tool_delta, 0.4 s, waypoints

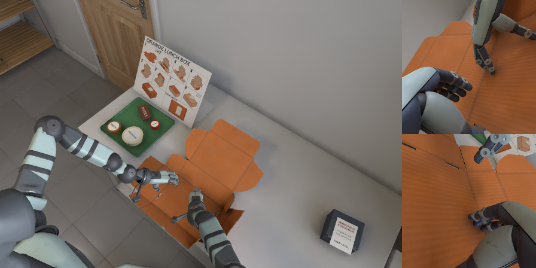R -32 1153 445, -1 100 5, -3 -5 100, 81, tips 13 -13 102, 18 88 105, 4 88 105, -11 90 103. L -141 1099 504, 18 98 6, -95 19 -25, 68, tips 13 1 104, 17 -79 105, 3 -80 105, -10 -80 102. Base. Camera 1166, 0 82 57, 100 0 0

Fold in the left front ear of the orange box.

R501498510502500500500t501506502i500501500m500504500r500500500 L438591474525497490475t500487500i500508501m500506500r500504500 B500500500
